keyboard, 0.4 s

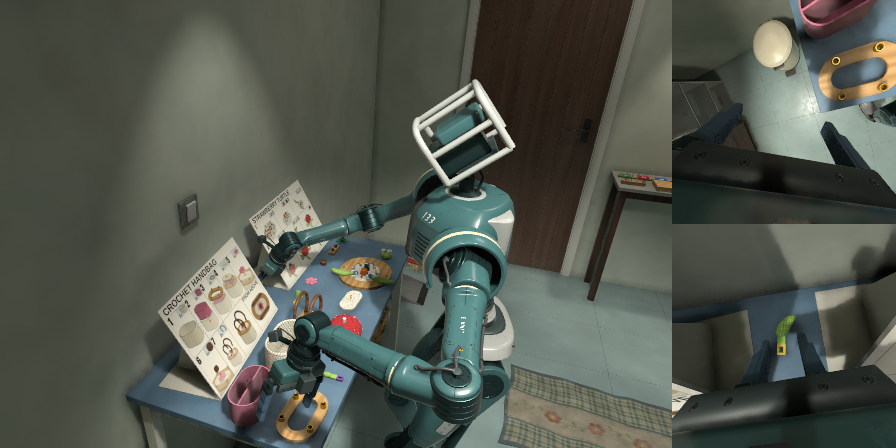R -258 933 1425, -56 81 17, 27 -2 96, 37. L -97 814 742, -29 95 -10, 76 30 58, 110. Base. Camera 1003, 1 45 90, 100 -2 0

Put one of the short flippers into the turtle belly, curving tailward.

R> a14 f20 w3 e1 z18
